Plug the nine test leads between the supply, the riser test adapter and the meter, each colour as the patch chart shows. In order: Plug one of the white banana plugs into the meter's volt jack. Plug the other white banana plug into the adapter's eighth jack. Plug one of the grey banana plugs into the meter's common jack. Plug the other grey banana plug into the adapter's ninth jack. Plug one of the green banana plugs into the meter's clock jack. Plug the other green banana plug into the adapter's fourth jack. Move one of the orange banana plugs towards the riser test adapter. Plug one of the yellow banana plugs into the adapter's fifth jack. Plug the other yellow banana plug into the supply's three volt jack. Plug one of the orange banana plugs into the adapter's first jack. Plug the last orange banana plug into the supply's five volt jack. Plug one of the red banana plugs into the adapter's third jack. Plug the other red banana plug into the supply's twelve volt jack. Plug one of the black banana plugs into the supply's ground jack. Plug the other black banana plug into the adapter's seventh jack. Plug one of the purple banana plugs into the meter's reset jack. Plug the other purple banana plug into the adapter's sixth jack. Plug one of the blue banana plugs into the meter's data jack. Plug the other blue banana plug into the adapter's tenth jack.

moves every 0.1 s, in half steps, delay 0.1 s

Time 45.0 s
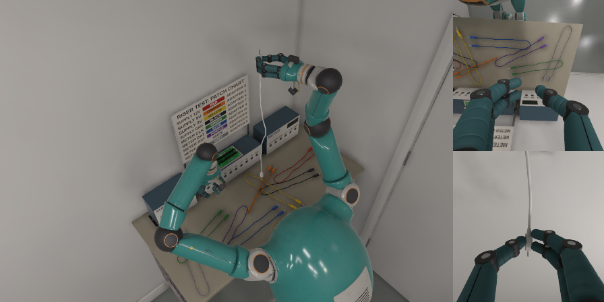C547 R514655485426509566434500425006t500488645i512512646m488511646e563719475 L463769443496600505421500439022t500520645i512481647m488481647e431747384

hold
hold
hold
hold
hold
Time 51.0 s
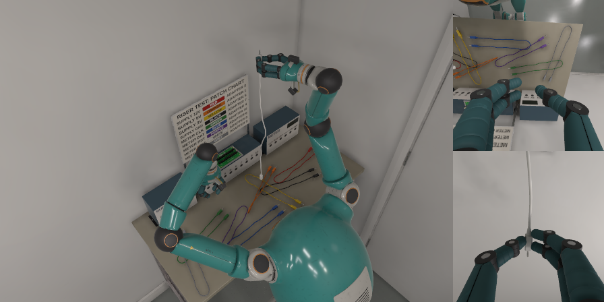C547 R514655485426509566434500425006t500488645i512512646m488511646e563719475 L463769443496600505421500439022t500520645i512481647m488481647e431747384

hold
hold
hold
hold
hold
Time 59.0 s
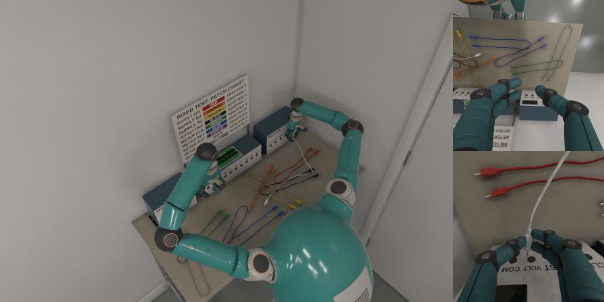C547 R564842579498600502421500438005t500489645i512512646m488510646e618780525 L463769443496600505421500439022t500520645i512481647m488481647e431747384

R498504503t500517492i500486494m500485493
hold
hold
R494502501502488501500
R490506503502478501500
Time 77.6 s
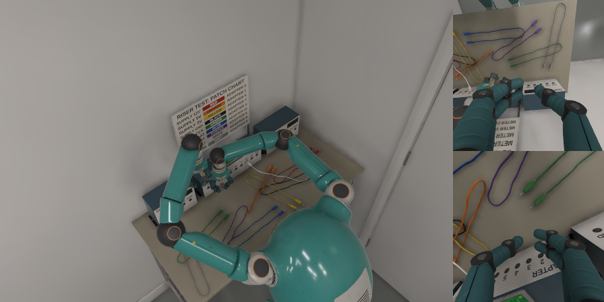C547 R466832491500600502402500479017t500483646i512516646m488517646e538773509 L449767451496600506413500451016t500518646i512484646m488484646e432745384

B485531534
B484532536
B485532535
B486530533
B487527530
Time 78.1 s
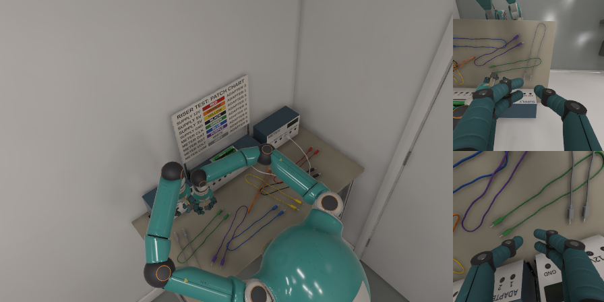C547 R447832461499600503406500466017t500483646i512516646m488517646e516773488 L435767419495600506420500440016t500518646i512484646m488484646e428745352

B489522525
B492516518
B496509510
hold
hold
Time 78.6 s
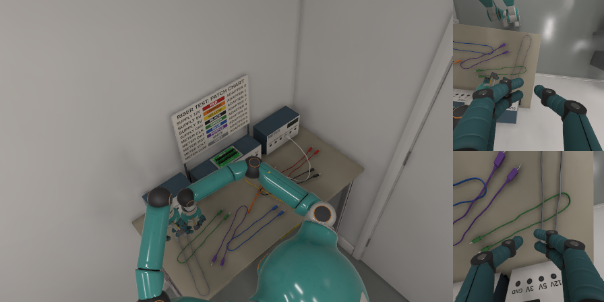C547 R437831441499600503409500459017t500483646i512516646m488517646e504773474 L429767398495600506425500434016t500518646i512484646m488484646e427745330

hold
hold
hold
R499500498
hold
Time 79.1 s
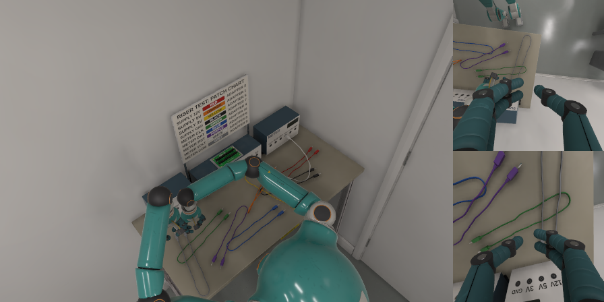C547 R437831442499600502409500459017t500483646i512516646m488517646e504773474 L429767399495600505425500434016t500518646i512484646m488484646e427745330

hold
hold
R481500515t500497500i500503500m500502500
R459502532
R445512543
R440524544
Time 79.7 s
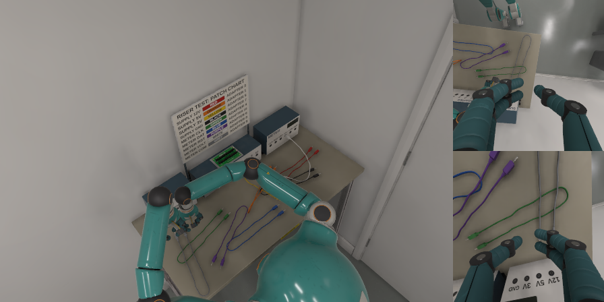C547 R431832446499600502409500459021t500480646i512519646m488518646e500776470 L429767399495600505425500434016t500518646i512484646m488484646e427745330

R456544535
R475562520
R489562509
R497546502e498518501
R500524500
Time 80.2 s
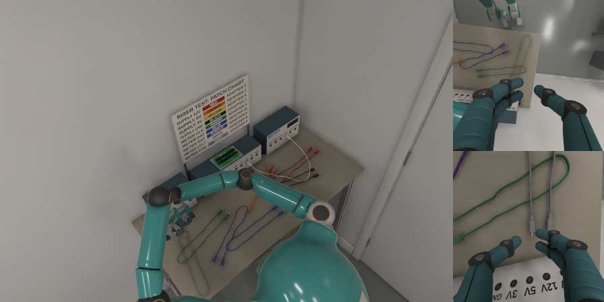C547 R423844453500600502409501459022t500480646i512519646m488519646e496784467 L429767399495600505425500434016t500518646i512484646m488484646e427745330

R500508500
R500502500
hold
R499502498
R499512496
R498524491
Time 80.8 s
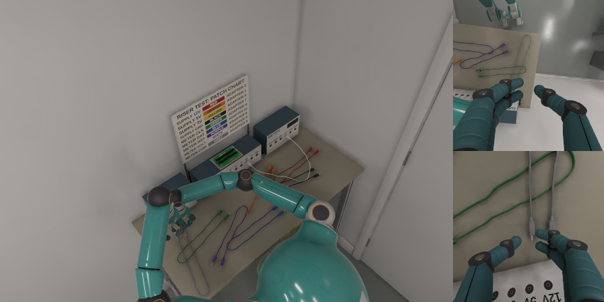C547 R422848452499600502409500459022t500480646i512519646m488519646e496785467 L429767399495600505425500434016t500518646i512484646m488484646e427745330

R497532490
R495534491
R498532494
R500524497
R499518498
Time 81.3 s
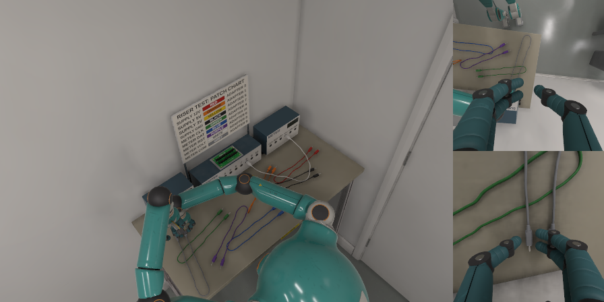C547 R422856450499600502409500459022t500480646i512519646m488519646e495790465 L428767399495600505425500434016t500518646i512484646m488484646e427745330

R500514500
R500508500
hold
hold
Rt500505500i500496500m500496500
hold
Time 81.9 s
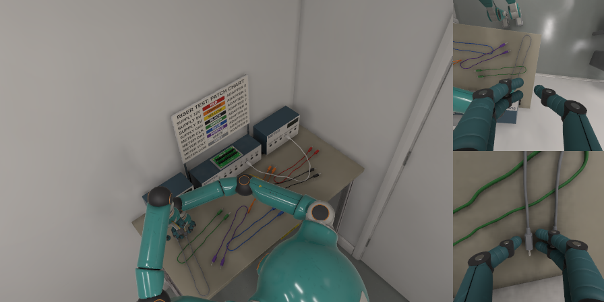C547 R422858450499600502409500459022t500480645i512519646m488519646e495791465 L429767399495600505425500434016t500518646i512484646m488484646e427745330

Rm500496500
Rt500505500i500496500m500496500
Ri500496500m500496500
Rt500505500i500496500m500496500
Rt500502500i500496500m500495500
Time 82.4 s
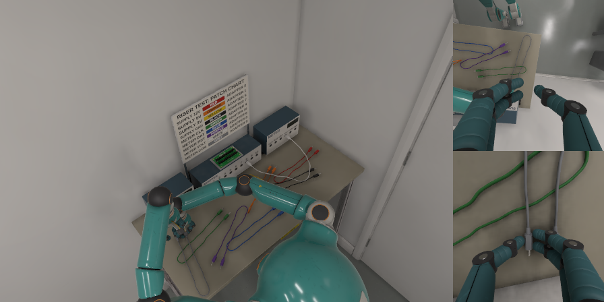C547 R422858450499600503409500459011t500485645i512514646m488513646e495791465 L429767399495600505425500434016t500518646i512484646m488484646e427745330

Rt500501500i500501500m500499500
Rt500511495i500493497m500492497
Rt500521489i500485493m500485492
Rt500527484i500479490m500480489
Rt500525486m500480490
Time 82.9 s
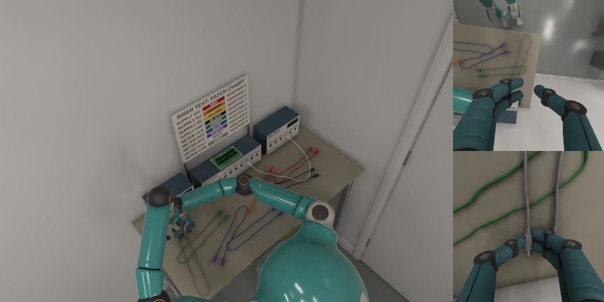C547 R422858450499600502409500459006t500488644i512512645m488511646e495791465 L429767399495600505425500434016t500518646i512484646m488484646e427745330

hold
hold
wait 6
R503488500
R504454502
R510418503501496502500e513448513
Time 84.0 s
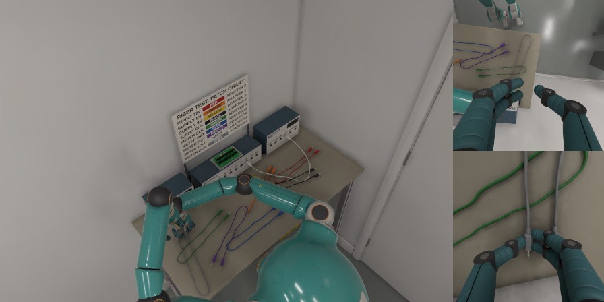C547 R422854450499600502409500459006t500488644i512512645m488511646e495789466 L428767399495600505425500434016t500518646i512484646m488484646e427745330

R520394502504490502500e518432516
R532386505505484503500e528430526
R543386510505476503500e543432535
R554390514507472502500e550438537
R560390514508470504500e554438537
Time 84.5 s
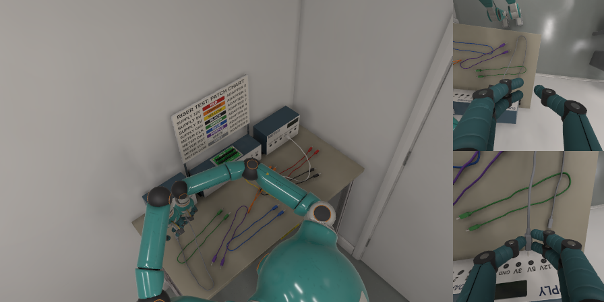C547 R430827452495600506416499446006t500488644i512512645m488511646e502774472 L429767399495600505425500434016t500518646i512484646m488484646e427745330

R562394515509468505500e559438533
R562394515509468505500
R560392514508468507500
R561394516507468505500
R557390514507470509500
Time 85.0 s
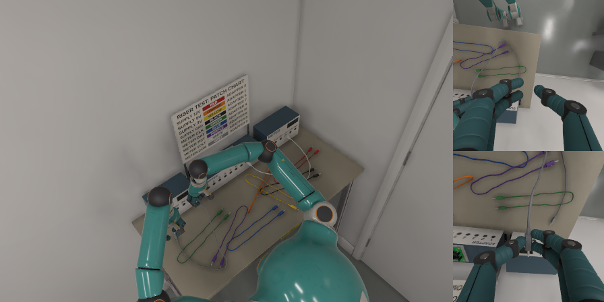C547 R448794457485598512439500421006t500488644i512512645m488511646e521756482 L429767399495600505425500434016t500518646i512484646m488484646e427745330

R550388509510474513500e558452506
R540384502512480519500
R528380496514488525500
R515378490518492529500
R506380488520498532500e527452473
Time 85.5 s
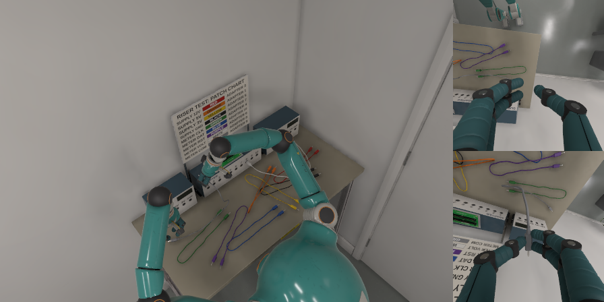C547 R457761457463591520453500412006t500488644i512512645m488511646e534743481 L429767399495600505425500434016t500518646i512484646m488484646e427745330

R499380486519500534500e525452470
R498380484518500536500e521456468
R498380484518500536500e519462470
R499382486518500536500e518464468
R499380486520500538500
